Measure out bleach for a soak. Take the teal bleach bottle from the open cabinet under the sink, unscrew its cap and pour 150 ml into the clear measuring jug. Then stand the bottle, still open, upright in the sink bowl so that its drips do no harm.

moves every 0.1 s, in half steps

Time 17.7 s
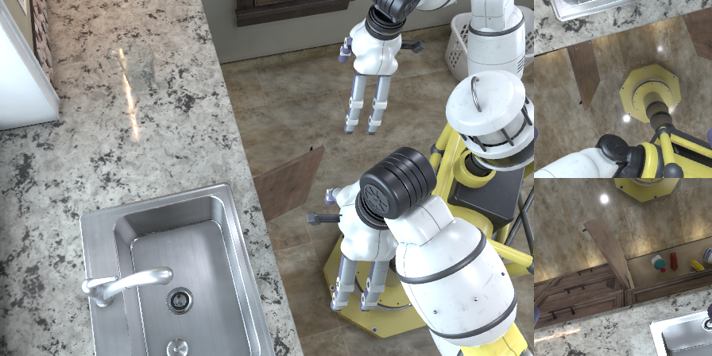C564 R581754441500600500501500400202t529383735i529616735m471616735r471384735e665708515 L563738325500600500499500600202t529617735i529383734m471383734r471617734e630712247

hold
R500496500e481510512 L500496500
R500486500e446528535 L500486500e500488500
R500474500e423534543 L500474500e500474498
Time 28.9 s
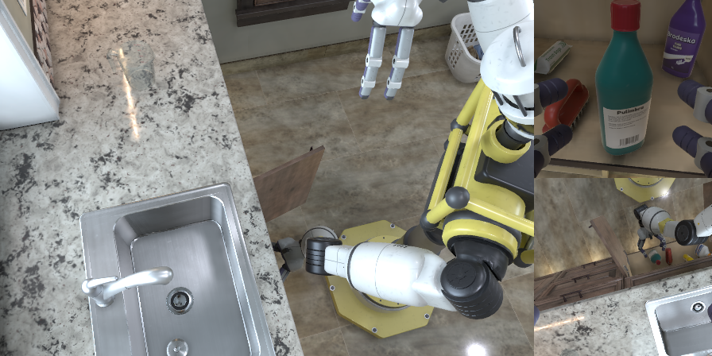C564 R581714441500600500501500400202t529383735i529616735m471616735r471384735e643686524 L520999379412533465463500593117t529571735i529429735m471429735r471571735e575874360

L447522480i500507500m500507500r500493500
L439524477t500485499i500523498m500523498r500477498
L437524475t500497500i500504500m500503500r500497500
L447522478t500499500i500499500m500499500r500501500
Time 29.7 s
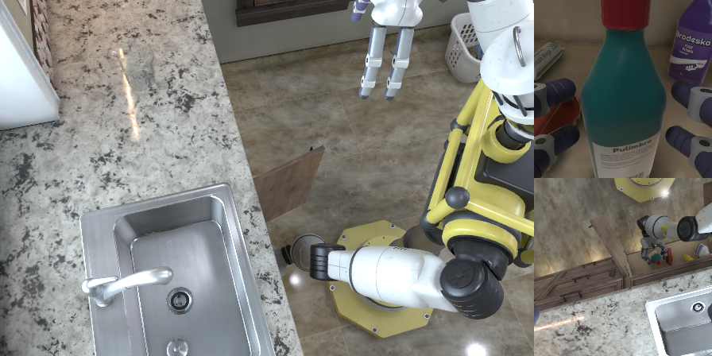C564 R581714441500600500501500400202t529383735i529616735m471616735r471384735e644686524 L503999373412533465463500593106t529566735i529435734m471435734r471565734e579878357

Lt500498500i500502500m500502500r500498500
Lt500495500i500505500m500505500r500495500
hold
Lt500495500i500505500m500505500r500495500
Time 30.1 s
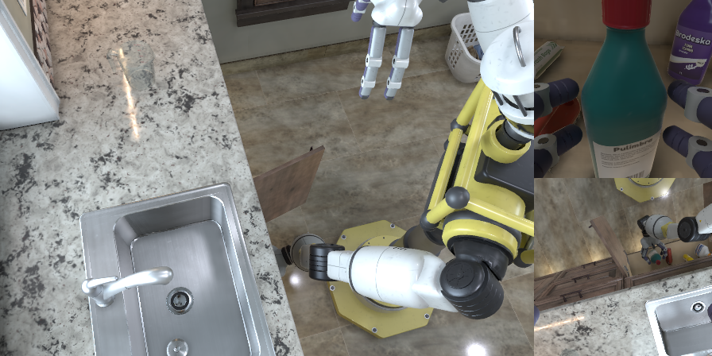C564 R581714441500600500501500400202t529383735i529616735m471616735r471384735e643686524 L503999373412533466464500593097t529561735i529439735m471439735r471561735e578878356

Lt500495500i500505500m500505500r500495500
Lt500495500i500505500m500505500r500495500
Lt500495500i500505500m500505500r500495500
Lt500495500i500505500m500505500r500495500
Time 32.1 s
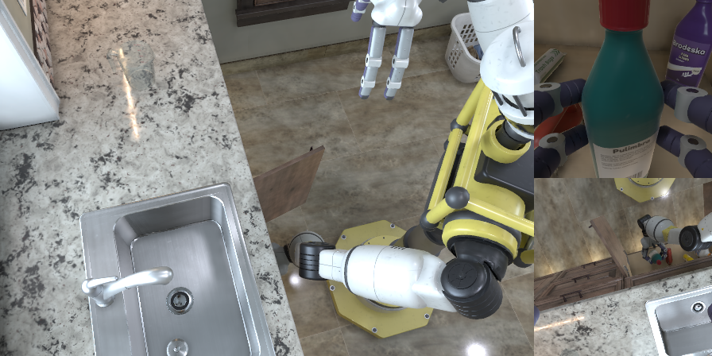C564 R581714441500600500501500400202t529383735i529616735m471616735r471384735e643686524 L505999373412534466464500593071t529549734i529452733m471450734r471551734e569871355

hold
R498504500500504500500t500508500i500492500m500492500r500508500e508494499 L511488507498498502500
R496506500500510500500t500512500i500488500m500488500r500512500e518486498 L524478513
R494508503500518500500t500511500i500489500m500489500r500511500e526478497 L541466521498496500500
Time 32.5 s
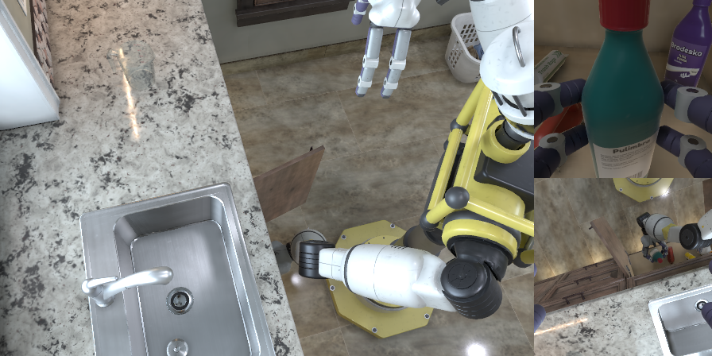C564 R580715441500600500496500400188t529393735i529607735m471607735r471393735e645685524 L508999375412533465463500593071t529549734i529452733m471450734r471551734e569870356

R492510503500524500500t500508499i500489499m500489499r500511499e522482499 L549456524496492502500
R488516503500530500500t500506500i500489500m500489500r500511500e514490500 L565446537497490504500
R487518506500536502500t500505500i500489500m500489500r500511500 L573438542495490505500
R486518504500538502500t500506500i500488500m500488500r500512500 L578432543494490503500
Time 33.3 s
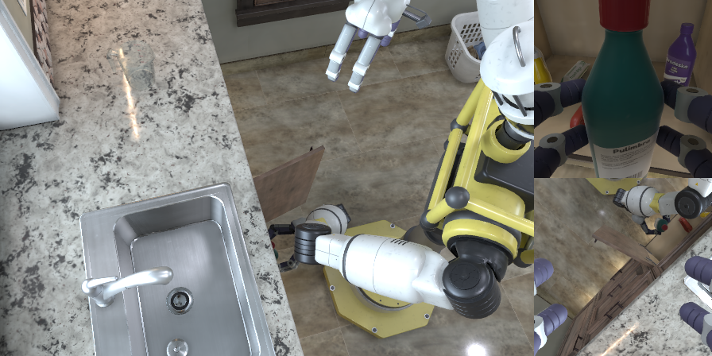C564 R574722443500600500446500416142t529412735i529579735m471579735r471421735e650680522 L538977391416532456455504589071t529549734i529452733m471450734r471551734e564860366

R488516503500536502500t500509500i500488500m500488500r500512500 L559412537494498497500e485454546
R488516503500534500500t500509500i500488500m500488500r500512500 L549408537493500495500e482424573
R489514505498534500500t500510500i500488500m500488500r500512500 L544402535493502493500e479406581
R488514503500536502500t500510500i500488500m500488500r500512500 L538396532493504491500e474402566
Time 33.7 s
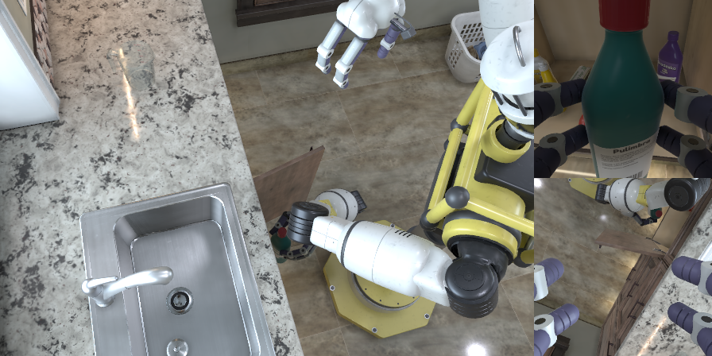C564 R571726444501600500425500434116t529423735i529565735m471565735r471435735e651679521 L549957398416536460460509591071t529549734i529452734m471450734r471551734e558844378

R488514503500536502500t500510500i500488500m500488500r500512500 L531394526493506489500e469404546
R486516502500536502500t500510500i500488500m500488500r500512500e496504502 L523390525494508487500e463404527
R486516504500536500500t500511500i500488500m500488500r500512500e495504505 L517388526494512485500e461404513
R486518504498536500500t500512500i500488500m500488500r500512500e502498500 L511388529494514487500e463402506
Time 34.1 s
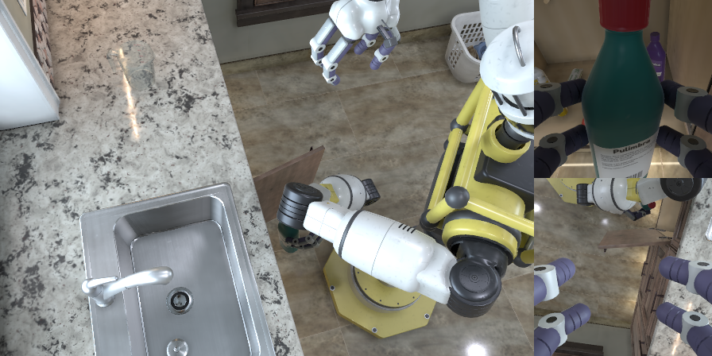C564 R569729444500600500411500455092t529435735i529553735m471553735r471447735e652679521 L554938404417545467470514594071t529549734i529452734m471450734r471551734e549822383

R488516501500536500500t500512500i500488500m500488500r500512500 L508388529495518489500
R490516503500536502500t500512500i500490500m500490500r500510500 L506392534497520490500
R486516504500534502500t500512500i500495500m500495500r500505500 L503394538499522490500
R486516504500536500500t500512500i500496500m500496500r500503500e509492491 L499392542499524492500
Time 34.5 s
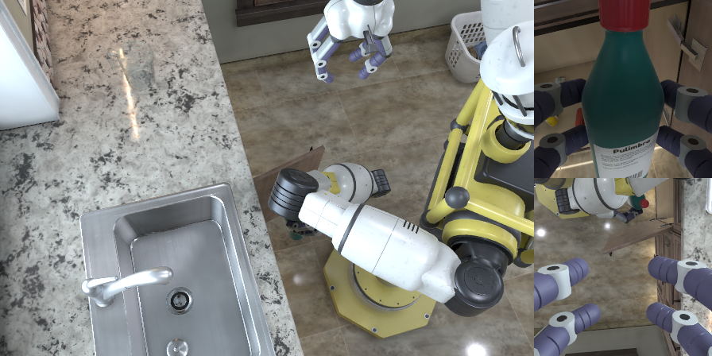C564 R566733445500600500401500485063t529452735i529540735m471540735r471460735e652678519 L555912413417554484491516598071t529549734i529452733m471450734r471551734e541800383

R488516501500536500500t500502500i500499500m500499500e509490489 L497396545499526494500
R490518499500536502500t500505498i500488497m500488497r500512497e509490491 L496398547502530496500
R488520501500536502500t500505500i500499500m500499500r500501500e507492493 L496402549503530496500
R488520501500536500500t500509499i500491498m500491498r500509498e507492491 L492400551504532496500
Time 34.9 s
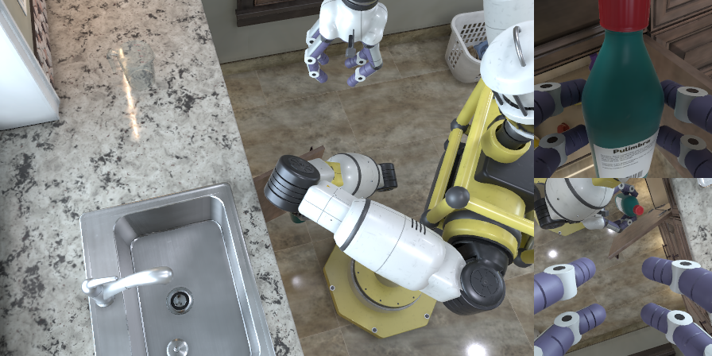C564 R563738445500600500401500514050t529459734i529534734m471534734r471465734e654676517 L555891424419558504515514598071t529549734i529452733m471450734r471551734e538776380

R488518499500536500500t500502501i500505501m500505501r500495501e507492489 L488402552504534498500
R490518499500536502500t500501501i500504501m500504501r500496501e507494491 L488406552506536497500
R490520501500536502500e500502500 L488406554508536497500
R492520499500536502500 L488408552508536497500
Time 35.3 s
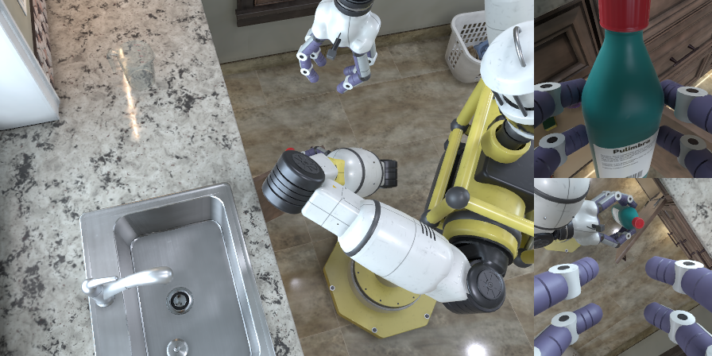C564 R561742445500600500409500541051t529461735i529538734m471538734r471462734e654675515 L552872436425560528541509591071t529549734i529452734m471450734r471551734e535751369

R490520499500536500500e491508505 L486408552508536497500
R492520497500534500500e483514512 L486408552507536495500
R492522499500534500500 L486408552507538495500e498408385
R492520497500536500500e496504500 L486408548510538497500e499420375
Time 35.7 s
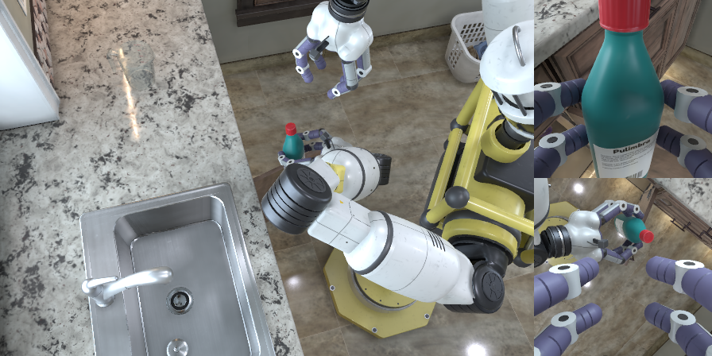C564 R559747445500600500423500564051t529462735i529538735m471538735r471462735e652676515 L550853449437560549564505577071t529549734i529453734m471450734r471551734e535730349

R493518495500536500500e487514510 L485404542512538497500e500434367
R494520497500536502500e489510507 L486406532512538499500e501448357
R492520499500536500500e500500496 L484410522514538500500e503464353
R495518495500536500500e497500494 L487414508516538502500e502486347
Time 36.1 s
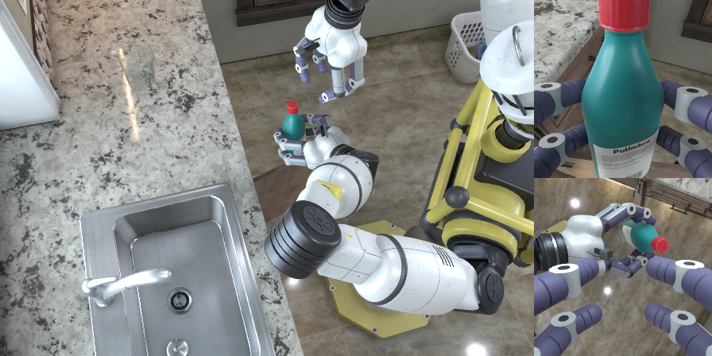C564 R557751444500600500444500583051t529462735i529538735m471538735r471462735e650677516 L548834456453555569582499557071t529549734i529453734m471450734r471551734e536718322

R495516493500536500500e489510507 L485416494517536504500e503504342
R494516497500530500500e489512507 L488436483515530504500e497530355
R494512501500522500500 L491454479515522504500e484574363
R498510498500518500500 L495464476513518505500e478608370
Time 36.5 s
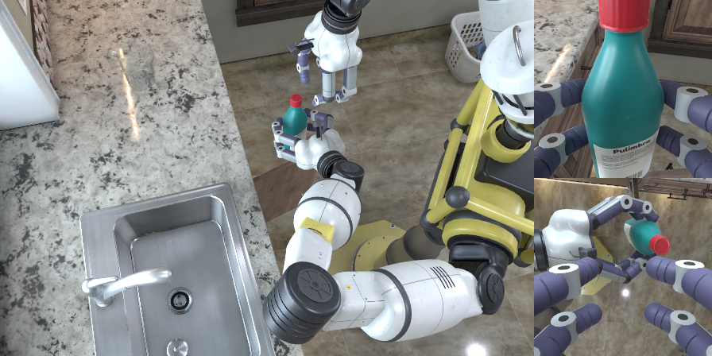C564 R556754444500600500464500593051t529462735i529538735m471538735r471462735e649679516 L547822454466547582592498539071t529549734i529453734m471450734r471551734e535723293

R498510496500520500500 L492464471515516504500e486620369
R496512497500524500500e498502496 L492466465515516506500e496630368
R496514498500528500500e487512508 L493468459517516506500e506636368
R496516497500532500500e487512508 L495474460515512506500e517614387
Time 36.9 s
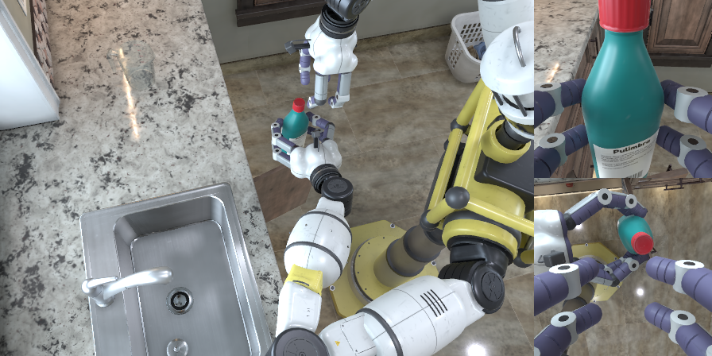C564 R555757443500600500483500599051t529462735i529538735m471538735r471462735e648679516 L546815446474538589596500529071t529549734i529453734m471450734r471551734e534747266

R494518499500534500500e495502495 L494480466513510505500e522592411
R494520499500536500500e500494486 L498488480508506503500e516558448
R494520497500536500500e495500495 Le507528477
R494520497500536500500e487512506 L502498500
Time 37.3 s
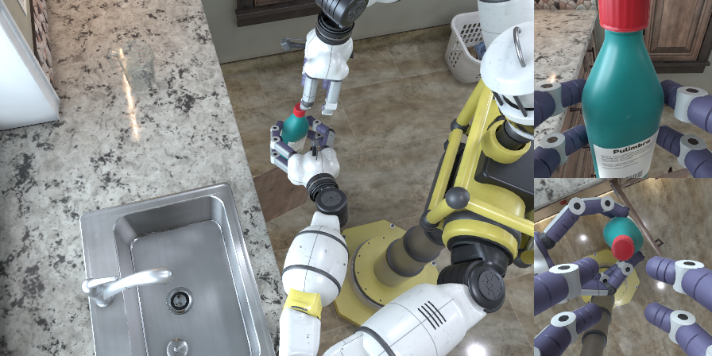C564 R554761442500600500511500599051t529462735i529538735m471538735r471462735e647679514 L545812443476534591597501525071t529549734i529453734m471450734r471551734e537759254

R494522499500536500500 L500498500502500500500
R494520497500536500500
R493518495500534500500
R494518497500532500500
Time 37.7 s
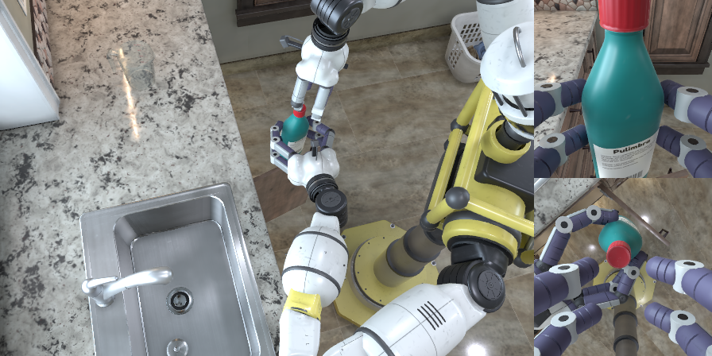C564 R552766441501600500537499593051t529462735i529538735m471538735r471462735e645680513 L545812443476533591597500525071t529549734i529453734m471450734r471551734e537760254

R494518499500528502500
R496514498498520502500
R500508496498514502500
R500504500500508500500
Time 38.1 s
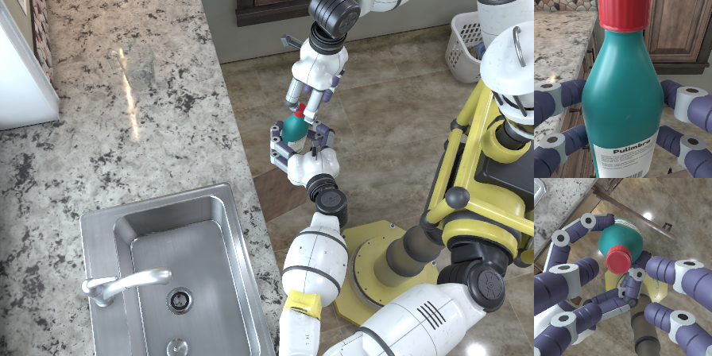C564 R551769441500600500551500586051t529462735i529538735m471538735r471462735e646679512 L545812443476534591597500525071t529549734i529453734m471450734r471551734e537760254

L500498500
hold
Lt500476494i500534490m500539488r500461488
hold
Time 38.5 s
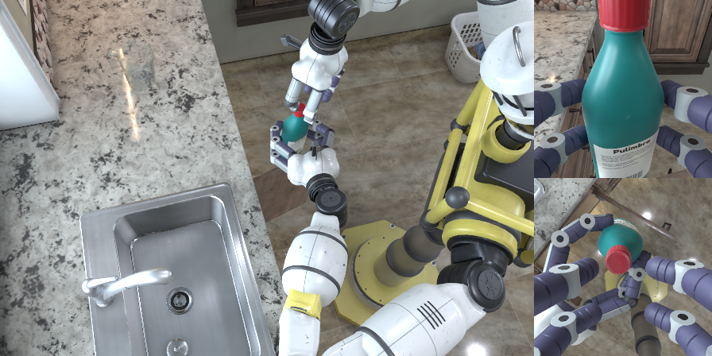C564 R551769441500600500551500586051t529462735i529538735m471538735r471462735e646679511 L545813443476534591597500525071t529549734i529453734m471450734r471551734e537760254

hold
R501514494t500502500i500498500m500498500r500502500e501496494 L502498498498500498500
R503528490t500507498i500492498m500492498r500508498 L503496496
R505536489t500505499i500495499m500495499r500505499 L501496494496500498500e503496496
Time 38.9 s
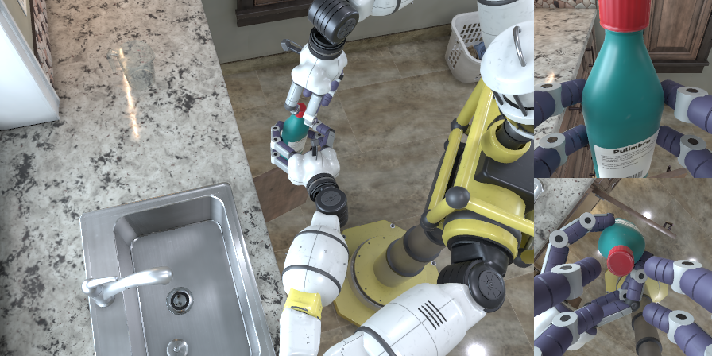C564 R551773440500600500551500586043t529466734i529534734m471534734r471466734e645679510 L546813442477535591597500525071t529549734i529453734m471450734r471551734e537758254

R503540492t500512496i500483495m500484495r500517495 L501496494e503500496
R501538494t500502500i500497500m500497500r500503500 L502496496498500500500e504494498
R502530498t500508498i500489497m500489497r500511497 Le502496500
R502518500t500494502i500508503m500508503r500492503
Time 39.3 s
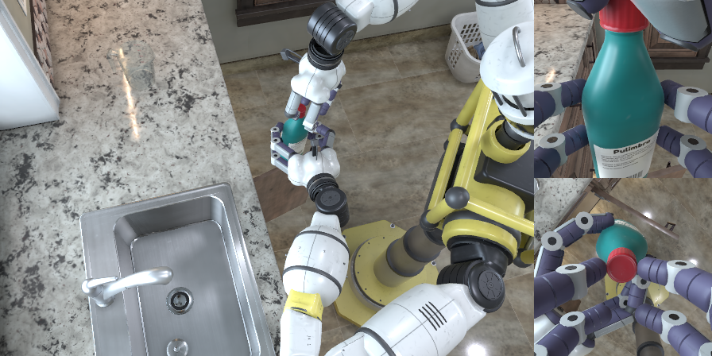C564 R552779439500600500551500586031t529471733i529528732m471525732r471475732e644680510 L546813442477537590597500525071t529549734i529453734m471450734r471551734e538758254

Rt500494502i500508503 L500494500
Rt500493503i500509504
Rt500504501i500497501m500496501r500504501
Rt500513500i500487500m500489501r500511501
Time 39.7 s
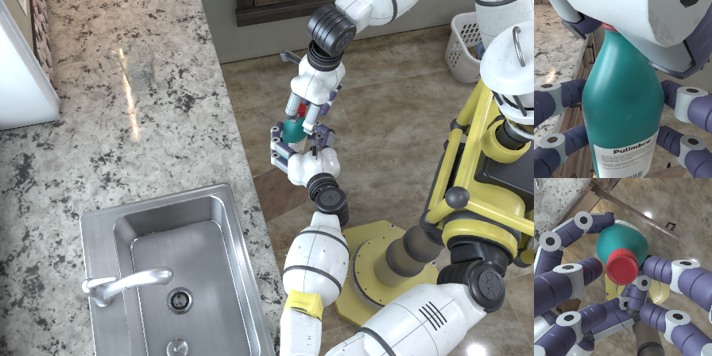C564 R552780439500600500551500586044t529465735i529535736m471532734r471468734e644681511 L545813442477536590597500525071t529549734i529453734m471450734r471551734e538758254

Rt500509499i500491499m500494500r500506500
Rt500507497i500489496m500492497r500508497
Rt500515493i500476490m500481491r500519491
Rt500525489i500464483m500469485r500531485
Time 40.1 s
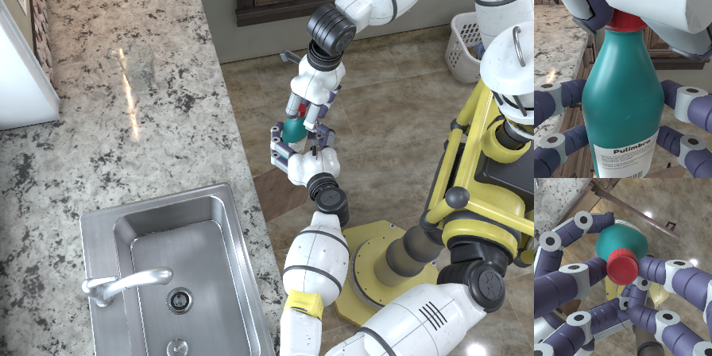C564 R552780439500600500551500586029t529473734i529528734m471514729r471486730e644681511 L545812442477536590597500525070t529549734i529453734m471450734r471551734e538758254

Rt500526489i500463483m500472487r500528487
Rt500528489i500461483m500480491r500520491
hold
Ri500461483
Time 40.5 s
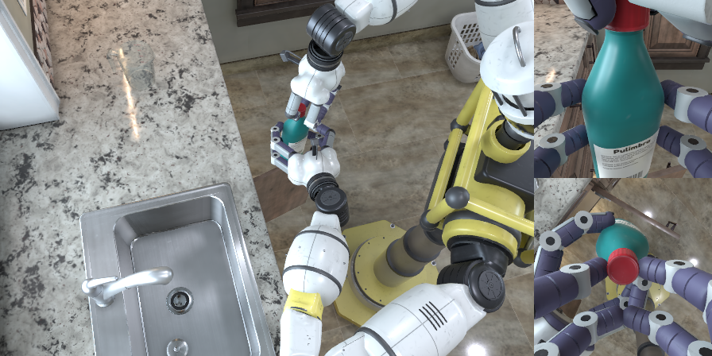C564 R552780439500600500551500586028t529474734i529528734m471510728r471490728e644681511 L545812442477537590597500525071t529549734i529453734m471450734r471551734e538758254

hold
hold
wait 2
R500496500
hold
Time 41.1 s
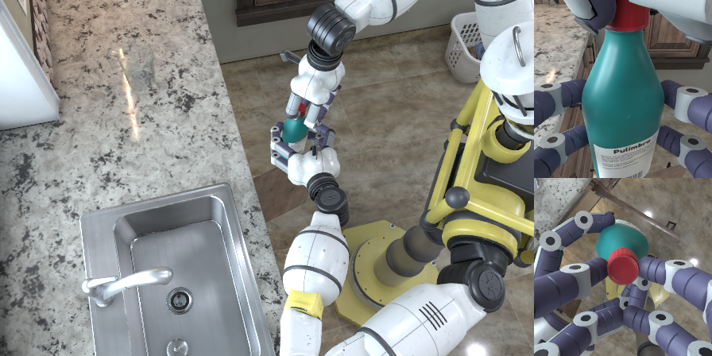C564 R552780439500600500551500586028t529474734i529528734m471510728r471490728e644681511 L545812442477537590597500525071t529549734i529453734m471450734r471551734e538758254

hold
hold
R502496504500486502500
R503496508500470502500
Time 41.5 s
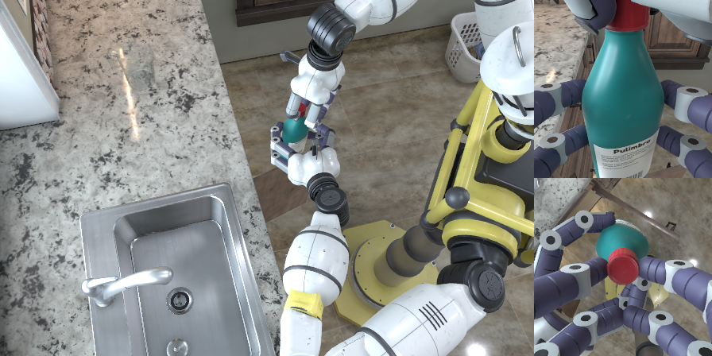C564 R552780439500600500547500588028t530474734i529528734m471510728r471490728e643681512 L545812442477537590597500525070t529549734i529453734m471450733r471551734e538758254

R503496512500454500500e493516527
R504496516500436500500e488522536
R502498520500420500500e483534546
R499496524500408500500e478542551
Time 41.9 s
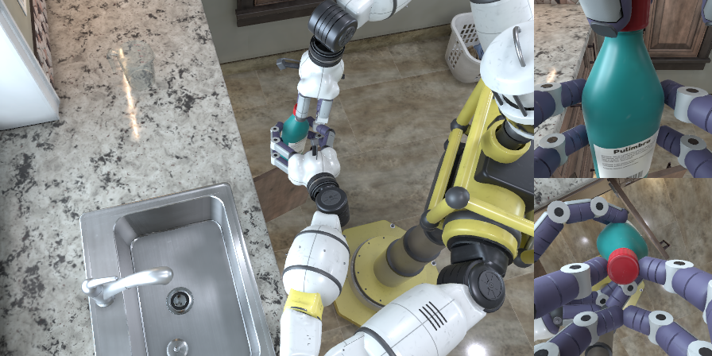C564 R553780442500600500503500600028t530474734i529528734m471510728r471490728e641686520 L545812442476536590597500526070t529549734i529453734m471450733r471551734e538758254

R495498525500400500500e473548547
R490496521500400500500e475548541
R486498520500400500500e472548534
R482496516500402500500e469548528
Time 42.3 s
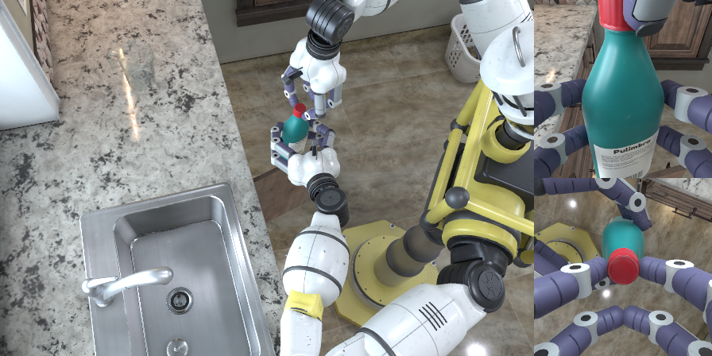C564 R551780447500600500433500574028t530474734i529528734m471510728r471490728e635697530 L545812441477536590597500525070t529549734i529453733m471450733r471551734e538758253

R479498513500402500500e468548520
R479498509500404502500e469546514
R478498503500406502500e468542506
R476496499500406500500e468540500
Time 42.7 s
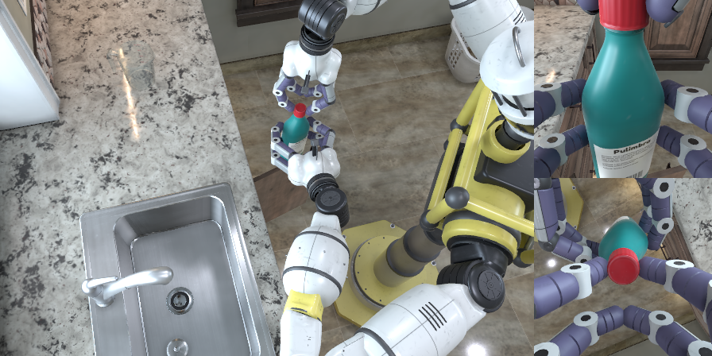C564 R546780450500600500400500510028t530474734i529528734m471510728r471490728e629707534 L546812442477536590597500525070t529549734i529453733m471450733r471551734e538759253

R477498495500406500500e467538494
R476494489500406500500e469536492
R480494486500406500500e468534488
R482494482500404500500e470532483
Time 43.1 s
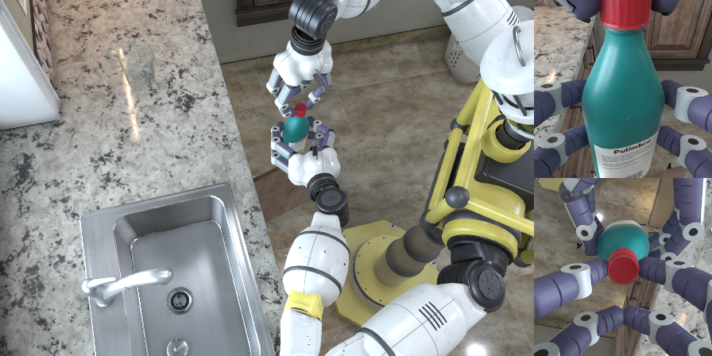C564 R541779449500600500418500442028t530474734i529528734m471510728r471490728e622716533 L546812442476536590597500525070t529549734i529453733m471450733r471551734e538758253

R485496478500402500500e472532481
R489496475500402500500t500526489i500462484m500482492r500518492e474528481
R495494472500402500500e476526481
R499494472500400500500e478524481
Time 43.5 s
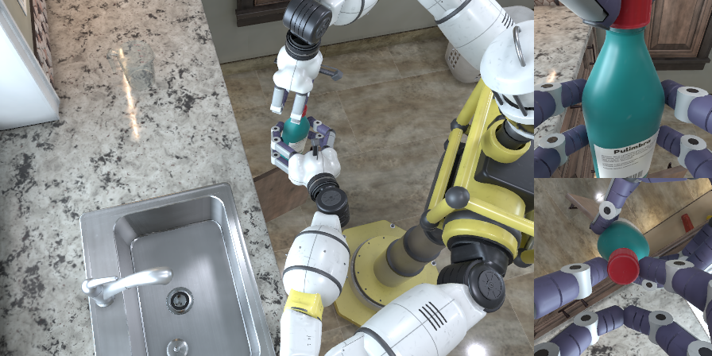C564 R538779444500600499480500402028t530474734i529528734m471510728r471490728e616723529 L546812442476536590597501525070t529549734i529453733m471450733r471551734e538758254

R503494471500400500500e480524482
R507494473502400500500e482522484
R513494474502398500500t500525490i500463485m500483492r500517492e484522486
R517494478502400500500e487520490
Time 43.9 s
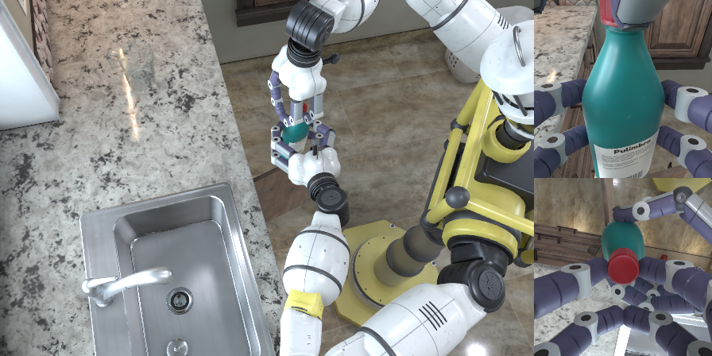C564 R539779439499600499554500416028t530474734i529528735m471510729r471490729e612728527 L546812442476536590597501525070t529549734i529453733m471450733r471551734e538758254

R520494482502402498500e489518491 L500500500500500498500
R522494483502400498500t500524490i500464485m500484493r500516493e489518493
R523492489502412498500t500523491i500467487m500487494r500513494e502494498 L500500498
R519492494502424500500e520458502
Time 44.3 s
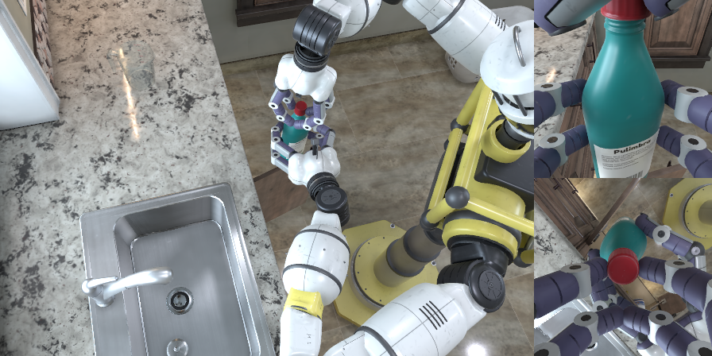C564 R543778436500600499596500474028t530474735i529528735m471510729r471490729e610731526 L545813442477537590597500525070t529549734i529453733m471451733r471551734e538757254

R516494496502442500500t500522491e529444503
R514496498500456500500i500468487e524452501
R508498499500474498500e518470502
R502500500e508490501 Li500533491m500538489r500460487
